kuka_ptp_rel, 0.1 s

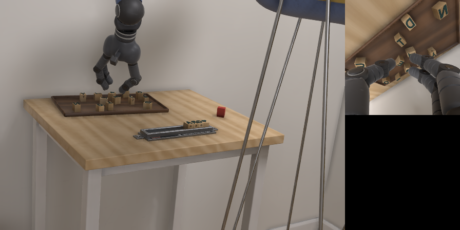R joints 64 41 -94 99 -74 -48 129, 755 -300 880, 34 -28 -90, 91 33 25, 27, tips 0 -26 177, 15 24 178, -15 24 178. Torso joints 935. Base. Camera -189 944 1273, 49 -82 -29, -84 -53 9

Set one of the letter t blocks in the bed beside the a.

PTP_REL {A1 1.46, A2 -1.16, A3 -2.36, A4 -1.72, A5 0.80, A6 1.20, A7 -0.74}
GRIP(27.7)
SET_base({forward -0.1, left -0.1, turn_left -0.05})
